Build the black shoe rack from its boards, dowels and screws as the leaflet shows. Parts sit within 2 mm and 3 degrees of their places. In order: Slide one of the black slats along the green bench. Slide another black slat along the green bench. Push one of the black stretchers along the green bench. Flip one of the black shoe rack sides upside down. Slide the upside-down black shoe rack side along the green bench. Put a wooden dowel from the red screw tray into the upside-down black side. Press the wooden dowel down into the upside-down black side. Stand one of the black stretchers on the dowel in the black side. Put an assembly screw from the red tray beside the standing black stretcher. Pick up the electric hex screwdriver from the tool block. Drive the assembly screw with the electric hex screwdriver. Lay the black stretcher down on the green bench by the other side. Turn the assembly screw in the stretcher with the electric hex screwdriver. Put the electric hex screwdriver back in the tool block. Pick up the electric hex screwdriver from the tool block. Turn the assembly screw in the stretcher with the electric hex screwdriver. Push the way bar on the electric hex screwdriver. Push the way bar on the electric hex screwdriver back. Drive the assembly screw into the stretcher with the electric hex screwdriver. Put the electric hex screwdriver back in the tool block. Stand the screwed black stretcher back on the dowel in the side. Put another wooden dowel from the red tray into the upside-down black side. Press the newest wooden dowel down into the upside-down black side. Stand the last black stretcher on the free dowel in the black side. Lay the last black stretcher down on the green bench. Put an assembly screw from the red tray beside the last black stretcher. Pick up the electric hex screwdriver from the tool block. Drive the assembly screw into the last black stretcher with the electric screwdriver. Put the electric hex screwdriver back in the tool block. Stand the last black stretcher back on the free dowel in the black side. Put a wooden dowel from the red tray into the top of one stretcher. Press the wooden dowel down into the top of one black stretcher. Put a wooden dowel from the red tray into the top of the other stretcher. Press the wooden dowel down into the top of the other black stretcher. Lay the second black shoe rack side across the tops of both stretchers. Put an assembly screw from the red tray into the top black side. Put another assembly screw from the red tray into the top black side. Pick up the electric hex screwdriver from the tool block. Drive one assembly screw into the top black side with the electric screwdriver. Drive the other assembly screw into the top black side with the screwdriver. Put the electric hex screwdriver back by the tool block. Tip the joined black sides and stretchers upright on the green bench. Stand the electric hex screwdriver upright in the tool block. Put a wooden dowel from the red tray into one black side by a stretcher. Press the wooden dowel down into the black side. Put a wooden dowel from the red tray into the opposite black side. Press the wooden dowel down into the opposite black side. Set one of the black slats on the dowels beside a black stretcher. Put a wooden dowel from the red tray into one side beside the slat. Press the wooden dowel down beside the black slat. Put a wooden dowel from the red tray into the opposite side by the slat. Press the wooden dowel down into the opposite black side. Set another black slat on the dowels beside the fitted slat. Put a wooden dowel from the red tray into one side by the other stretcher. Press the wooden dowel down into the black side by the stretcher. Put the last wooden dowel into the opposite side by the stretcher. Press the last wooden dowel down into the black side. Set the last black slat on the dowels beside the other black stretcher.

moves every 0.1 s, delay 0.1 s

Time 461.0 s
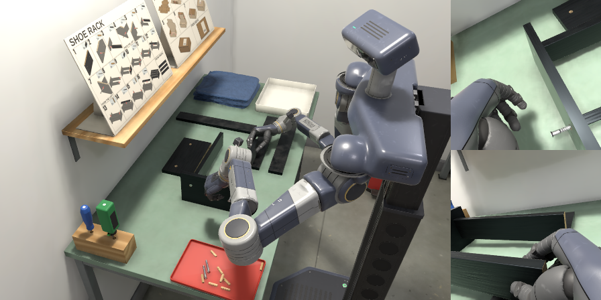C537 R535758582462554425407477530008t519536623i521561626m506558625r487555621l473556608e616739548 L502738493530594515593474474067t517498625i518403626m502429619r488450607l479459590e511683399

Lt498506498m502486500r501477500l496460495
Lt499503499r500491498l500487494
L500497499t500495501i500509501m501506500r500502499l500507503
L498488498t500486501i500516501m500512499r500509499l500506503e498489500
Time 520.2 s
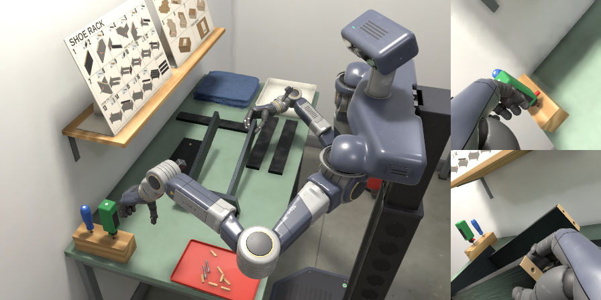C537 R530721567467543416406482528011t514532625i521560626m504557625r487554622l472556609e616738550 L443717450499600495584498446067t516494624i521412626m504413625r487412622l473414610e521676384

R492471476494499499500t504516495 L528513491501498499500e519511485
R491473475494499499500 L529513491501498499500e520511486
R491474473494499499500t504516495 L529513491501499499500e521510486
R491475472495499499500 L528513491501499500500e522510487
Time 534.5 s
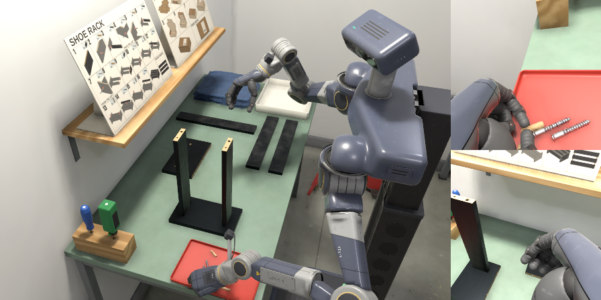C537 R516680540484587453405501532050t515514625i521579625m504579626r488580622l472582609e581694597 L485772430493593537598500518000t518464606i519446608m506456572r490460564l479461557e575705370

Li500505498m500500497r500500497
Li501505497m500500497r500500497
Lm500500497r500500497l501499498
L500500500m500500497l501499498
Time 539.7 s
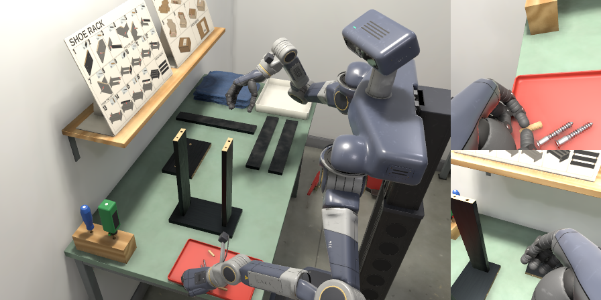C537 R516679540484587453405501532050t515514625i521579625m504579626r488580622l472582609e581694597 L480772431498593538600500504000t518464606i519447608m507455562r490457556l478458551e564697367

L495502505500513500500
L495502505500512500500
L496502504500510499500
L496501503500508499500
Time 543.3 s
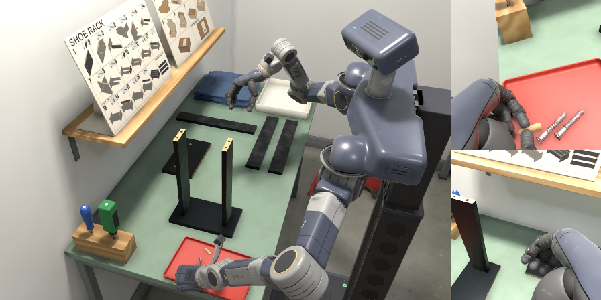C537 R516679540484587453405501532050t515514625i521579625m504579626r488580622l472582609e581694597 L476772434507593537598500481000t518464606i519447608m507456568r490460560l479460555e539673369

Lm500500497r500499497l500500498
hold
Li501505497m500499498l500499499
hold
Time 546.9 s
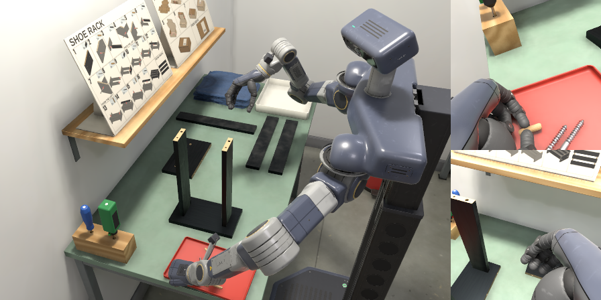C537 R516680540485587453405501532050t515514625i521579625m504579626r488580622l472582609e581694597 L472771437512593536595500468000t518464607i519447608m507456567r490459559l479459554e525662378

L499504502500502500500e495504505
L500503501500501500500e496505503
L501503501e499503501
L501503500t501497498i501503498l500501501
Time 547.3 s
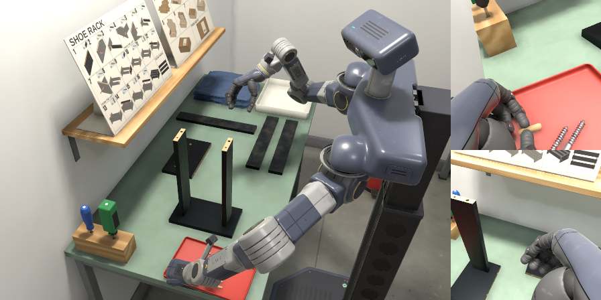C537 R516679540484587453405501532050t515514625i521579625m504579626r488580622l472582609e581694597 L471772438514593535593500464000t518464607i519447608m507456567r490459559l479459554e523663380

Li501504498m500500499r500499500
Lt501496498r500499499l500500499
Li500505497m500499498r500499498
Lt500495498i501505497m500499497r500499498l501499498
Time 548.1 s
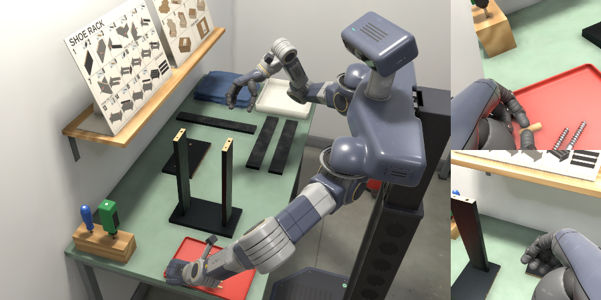C537 R516680540484587453405501532050t515514625i521579625m504579626r488580622l472582609e581695597 L471772438513593535593500464000t518464606i519447608m507456565r490458558l478459553e523663380

Lt500504500i500496500
Lt500505501i499495500
Lt500502500i499494500m500500504r500500502l501501502
Lm500500506r500501503l501502503
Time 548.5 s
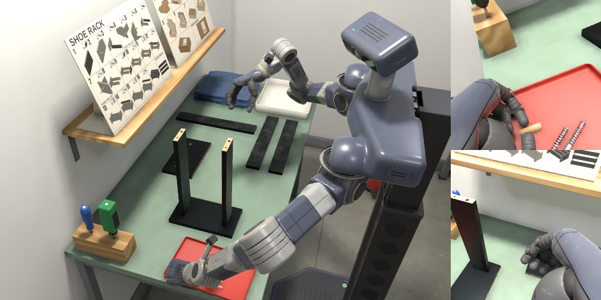C537 R516680540485587453405501532050t515514625i521579625m504579626r488580622l472582609e580695597 L471772438513593535593500464005t518469607i519442608m507456566r490458559l478459554e523663380

L501500500t500499500m500500506r500501504l501501504
Lm500500504r500501504l500501504
Lr500501505l500500502
Lm500500502r500500506l500500502
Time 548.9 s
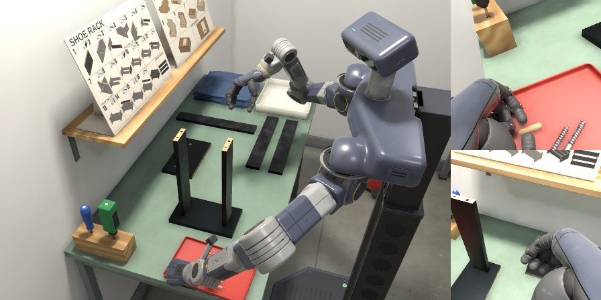C537 R516679540484587453405501532050t515514625i521579625m504579626r488580622l472582609e580695597 L471772437513593535593500464006t518468607i518439608m507457573r490460563l478461558e523663380

Lr500500507
hold
Lt500497500i500504500r500499501
Lt500495500i501505500r500499497
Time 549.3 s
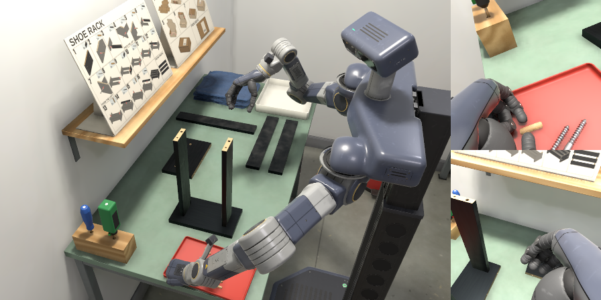C537 R516679540485587453405501532050t515514625i521579625m504579626r488580622l472582609e581695597 L471772437513593535593500464005t518468607i518439608m507457574r490460570l478461560e523663380

Li501505500
Li501505500
L502499501i500505500
Lt500499500i500503500
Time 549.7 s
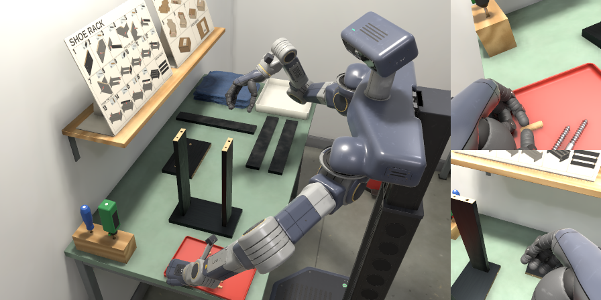C537 R516680540485587453405501532050t515514625i521579625m504579626r488580622l472582609e581695597 L471772438514593535593500464000t518463607i519445608m507457574r490459567l478461560e523663380

L501500500t500501498i500501498r500500499
Lt500498497i500503497m500500497r500500497l501500497
Lt500499498i500502498
Lt500498499m500500497r500500497
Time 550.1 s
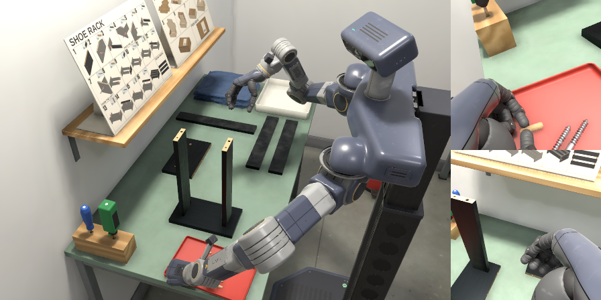C537 R516679540484587453405501532050t515514625i521579625m504579626r488580622l472582609e581695597 L471772438514593535593500464000t518464605i519446607m507456573r490459565l479461558e523663380

Lm500500497r500500497l501500497
Lt500497499i500504499m500500497r500500497
L501500500m500500497r500500497
Li501504498m500500497r500500497l500499498
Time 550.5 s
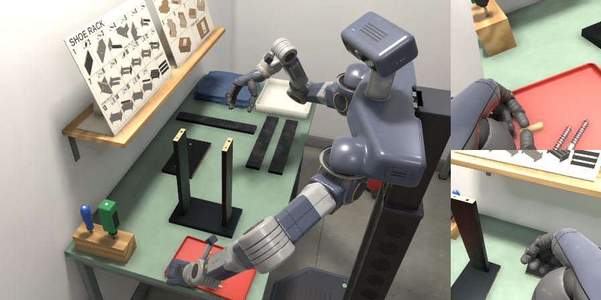C537 R516679540485587453405501532050t515514625i521579625m504579626r488580622l472582609e581695597 L471772438514593535593500464000t518464606i519446608m507456569r490460562l479461555e523663380

Lt501496499m500500497
Lm500500497r500499498
Lm500499498r500499498l500499499
L501500501
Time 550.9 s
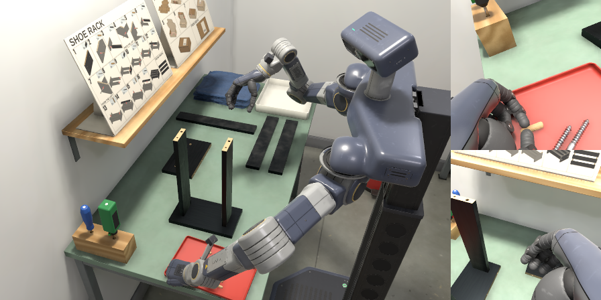C537 R516679540484587453405501532050t515514625i521579625m504579626r488580622l472582609e581695597 L471772437514593535593500464000t518464606i519447608m507456565r490459559l479460553e523663380

hold
Lt500496498r499499499
L501501500
Li501504498m500500499l500499499
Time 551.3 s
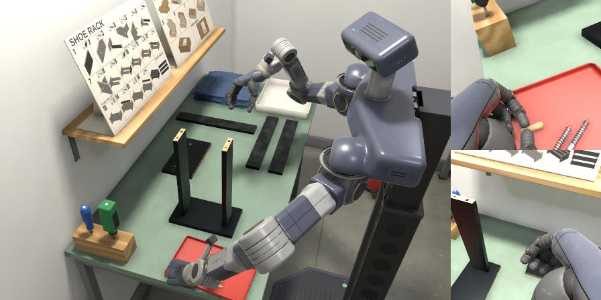C537 R516679540485587453405501532050t515514625i521579625m504579626r488580622l472582609e581695597 L471772438514593535593500464000t518464606i519447608m507455565r490458558l479459552e523663380

Lt500495498i501505498r500499499
L501500500m500500498
Li500505497r500499499
L501499500t500496498i500504498
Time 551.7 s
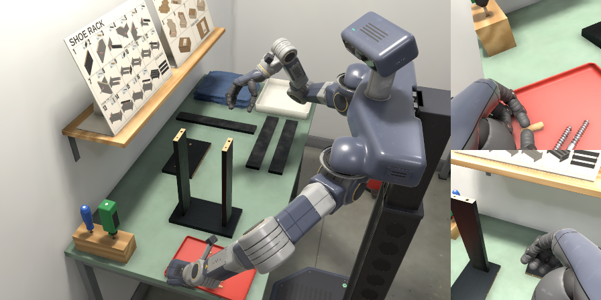C537 R516680540484587453405501532050t515514625i521579625m504579626r488580622l472582609e581695597 L471772438514593535593500464000t518464606i520447608m507455563r490457557l478458552e523663380

L501500500t500498499i500502499m500500501
Lt500501500i500499500
Lt500502500i500498500
Lt500504500i500496500
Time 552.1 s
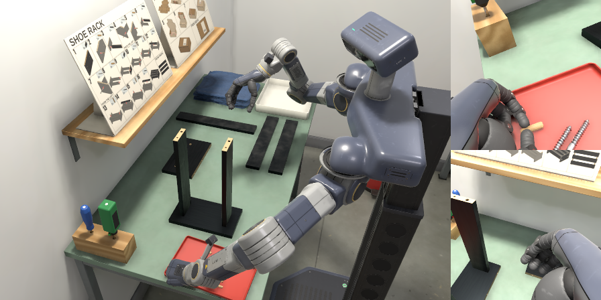C537 R516679540485587453405501532050t515514625i521579625m504579626r488580622l472582609e581695597 L471772438514593535593500464000t518465606i519446608m507455564r490457557l478458551e523663380

Lt500505501i500495500
Lt500504500i500492500m500501504r500502504l500500502
Li499492500m500500506r500501505l501502505
L501499500499500501500t499502500i499496500m499500506r500502508l500501503
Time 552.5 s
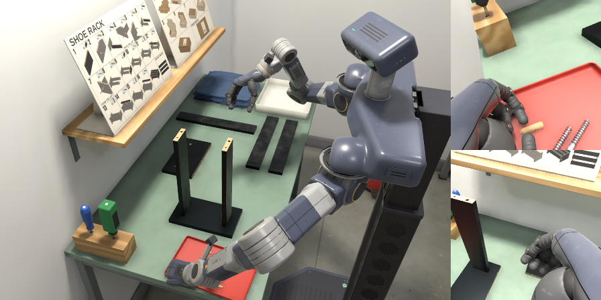C537 R516680540485587453405501532050t515514625i521579625m504579626r488580622l472582609e581695597 L471772438514593535593500464007t518469606i519439608m507456566r490458558l478458553e523663380

L502499501495500502500t499501501i499500500m499500506r500501507l501502505
L502499502490500504500i499501500m500501505r500501506l500501504
L502499502492500503500t500497499i500503499m500501502r500500501l501501503
Lt501495498i501505498m500500497r500500497l500500498
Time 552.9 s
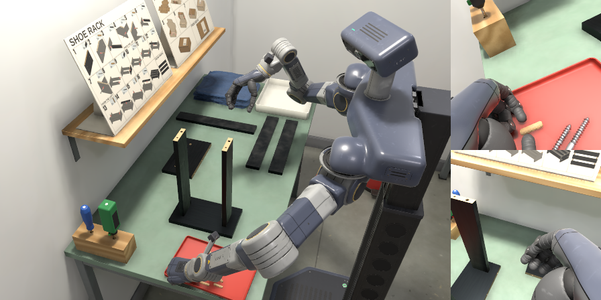C537 R516680540485587453405501532050t515514625i521579625m504579626r488580622l472582609e581695597 L471772438510596527593500464008t517470606i518437608m506457573r490460567l479461559e525664379

Lt501494498m500500497r500500497l501500497
Lt500500501i500499501m500500502r500500501l500500501
Li499497502m500500502r500500502l500500502
L501499500m500500502
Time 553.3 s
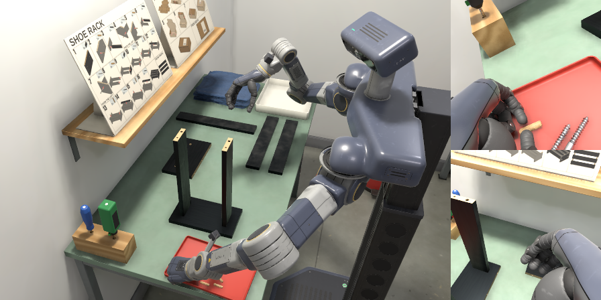C537 R516680540485587453405501532050t515514625i521579625m504579626r488580622l472582609e581695597 L471772438510596526593500464003t518466605i518440607m506457572r490460565l479461558e525665378

Lt500498501i500503501m500500501l500500501
Lt500496500i501505500
Lt500496500i501505500
L501500500t500497500i501505500
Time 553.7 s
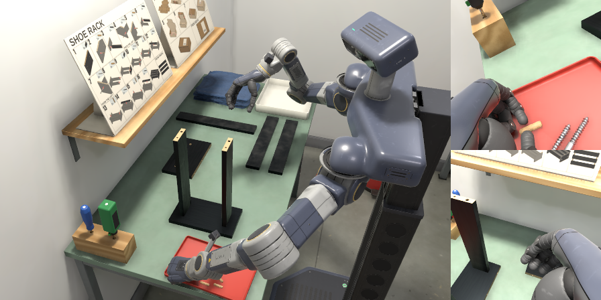C537 R516679540484587453405501532050t515514625i521579625m504579626r488580622l472582609e581695597 L471772438510596526593500464000t518465606i519442608m506457574r490460566l478461559e525664378

Li500505500
L501501500t500501500i500503500
Lt500501498i500502498r500500499
Lt501498497i501503497m500500498r500500497l501500498
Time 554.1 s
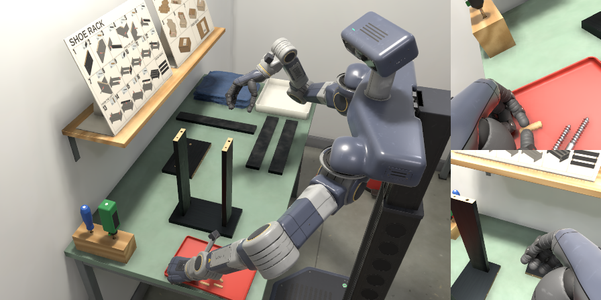C537 R516679540484587453405501532050t515514625i521579625m504579626r488580622l472582609e581695597 L471772438510596526593500464000t518464606i519446608m506457574r490460566l478461559e525665378

Lt501496497i501504497m500500497
Lt500495499m500500497r500500497l501499497
L501499500i500504499m500500497r500500497
Lt500496499i500503499m500500497l501500498
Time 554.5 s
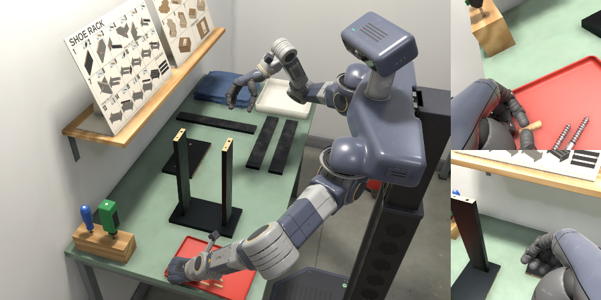C537 R516680540485587453405501532050t515514625i521579625m504579626r488580622l472582609e581695597 L471773438510596526593500464000t518464605i519446607m506457571r490460563l479460556e525665378

Lt500497499m500500497r500500497l500500498
Lt500499500i500501500m500500497l500500498
Lm500499498r500499498
Li500502499
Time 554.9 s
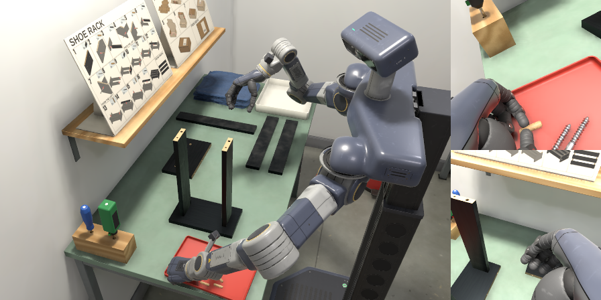C537 R516680540484587453405501532050t515514625i521579625m504579626r488580622l472582609e581695597 L471772438510596526593500464000t518464606i519446608m507457567r490460560l479460554e525665378

Lt500498499
L501498500t500497498i500503498r500499500
L501494500t500496498
L501488501i501504498
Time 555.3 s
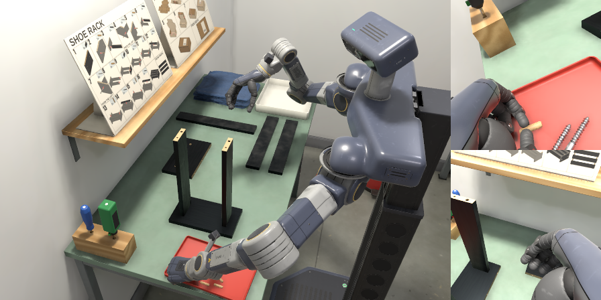C537 R516680540485587453405501532050t515514625i521579625m504579626r488580622l472582609e581695597 L471772438510596526593500464000t518464606i519446608m507456566r490459559l479460554e525664378

L501480501m500500499r499499499l500499499
L501477501r499499498
L502479500m500500498
L502486500l500500499
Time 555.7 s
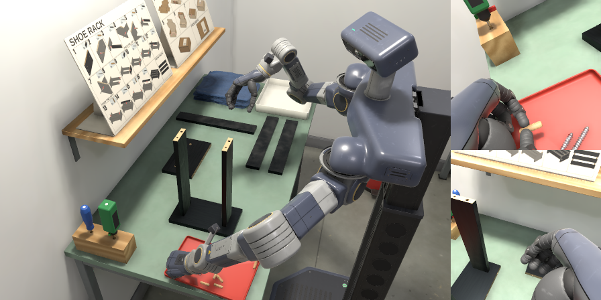C537 R516679540485587453405501532050t515514625i521579625m504579626r488580622l472582609e581695597 L471764438510596526594500465000t518464606i519446608m507456565r490458558l478459553e525657379

L501494500
hold
hold
L501499500
hold
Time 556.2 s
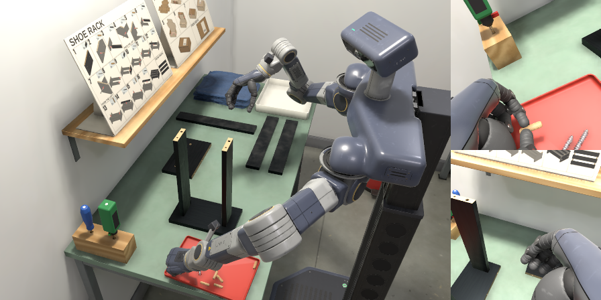C537 R516680540485587453405501532050t515514625i521579625m504579626r488580622l472582609e581695597 L471761438510596526593500464000t518464606i519446608m507456564r490458557l478459552e525653380

hold
Le501505498
hold
hold
hold
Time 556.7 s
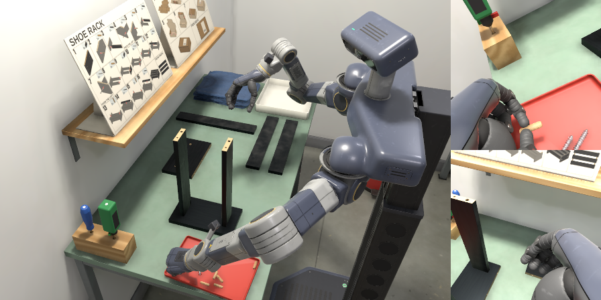C537 R516679540485587453405501532050t515514625i521579625m504579626r488580622l472582609e581695597 L471761438510596526593500464000t518464606i519446608m507456564r490458557l478459552e526654379

hold
Le501502499
hold
hold
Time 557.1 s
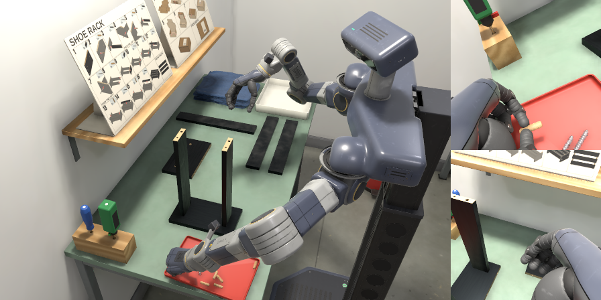C537 R516680540484587453405501532050t515514625i521579625m504579626r488580622l472582609e581695597 L471761438510596526593500464000t518464606i519446608m507456564r490458557l478459552e526654379

Le501504498
hold
hold
hold
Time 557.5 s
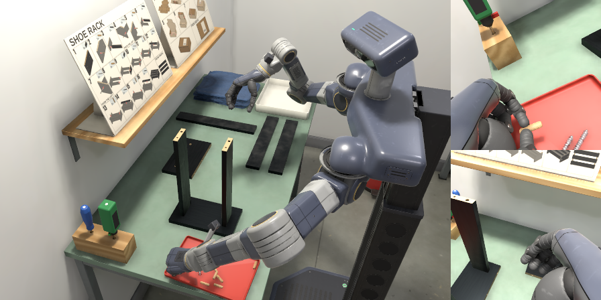C537 R516679540485587453405501532050t515514625i521579625m504579626r488580622l472582609e581695597 L471761438510596526593500464000t518464606i519446608m507456564r490458557l478459552e527655378

hold
Re504500498 L500495501500498504500
L499491501500496508500
L499489502500494512500
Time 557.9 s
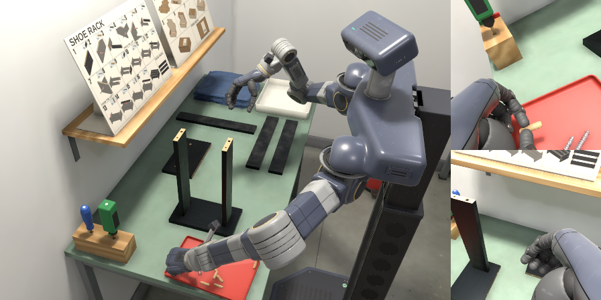C537 R516679540485587453405501532050t515514625i521579625m504579626r488580622l472582609e581694597 L471761438508596526594502466000t518464606i519446608m507456564r490458557l478459552e528655377

L499487502500493515500
L498484502500492517500
L498483503501491517500m500499499r500499499
L497483503501491517500t501495498i501505497l500499499e521530489
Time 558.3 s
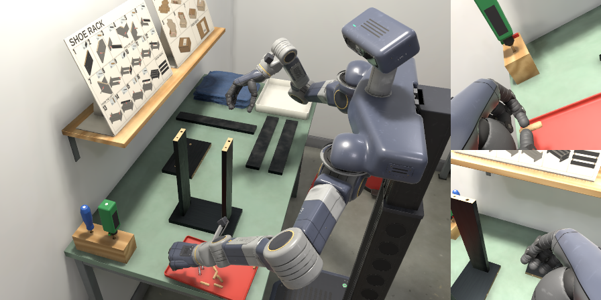C537 R516680540485587453405501532050t515514625i521579625m504579626r488580622l472582609e582694596 L469755439484595525594522475000t518464606i519446608m507456564r490458557l478459552e537663370

L497484503500491517500t501494498i501506497
L497485503500492517500t501493497i501507496r500500499
L497484503501492517500t501492496i501508495
L497484503501491517500t501491496i501509495e514536503
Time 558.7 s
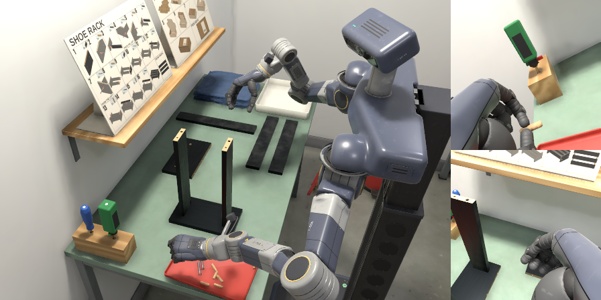C537 R516680540485587453405501532050t515514625i521579625m504579626r488580622l472582609e582694596 L466748440458588522588546488000t518463606i519446608m507455563r490457556l478458551e546676366

L497484504501491517500e510534506
L497485504500491517500e508534509
L497486503500491517500e507533511
L497486503500491517500e503530513
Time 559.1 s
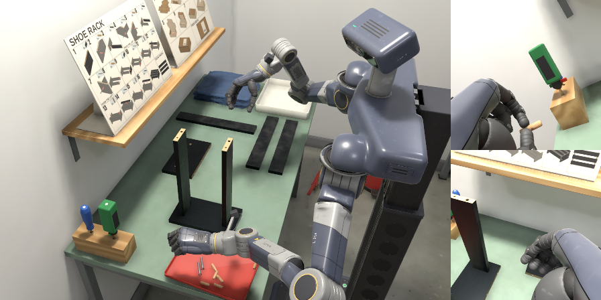C537 R516679540485587453405501532050t515514625i521579625m504579626r488580622l472582609e581694596 L463740441434574515574567500000t518463606i519446608m507455563r490457556l478458551e551691368

L497484505500492517500
L498477509495494515500
L500470512490496512500
L503466516486500507500t500494497i501506496m500500499
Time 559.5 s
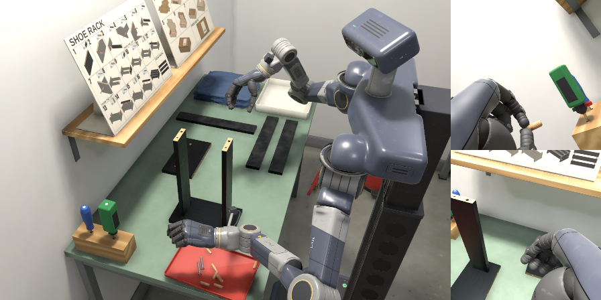C537 R516680540485587453405501532050t515514625i521579625m504579626r488580622l472582609e581694596 L461732443417556505556583505000t518463606i519446608m507455563r490457556l478458551e551702374

L505466517483502502500t500497498i501504497
L506466517481503499500e480481499
L506466517481503498500m500500501e477478500
L506466518481503498500e475477502
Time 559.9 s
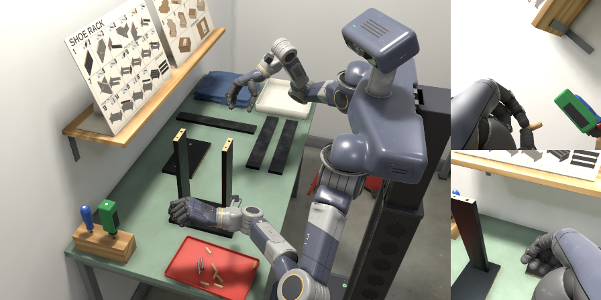C537 R516680540484587453405501532050t515514625i521579625m504579626r488580622l472582609e582694596 L462717449414551493551584483000t518464606i519446608m507455562r490457556l478458551e545698374

L506467518481503499500e475477503
L506467517482504499500e474472506
L506467517482503498500
L507466517481503498500
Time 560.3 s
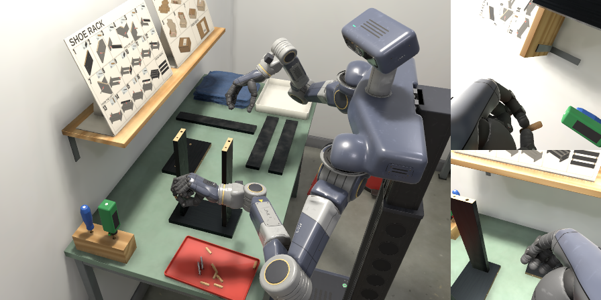C537 R516680540484587453405501532050t515514625i521579625m504579626r488580622l472582609e582695596 L464702457415550483552574458000t518464606i519446608m507455563r490457556l478458551e534687376

L507467517481504498500
L506467517481504498500e476461516
L506467517482503498500e477458517
Re500499500 L507467517482503499500e481458520
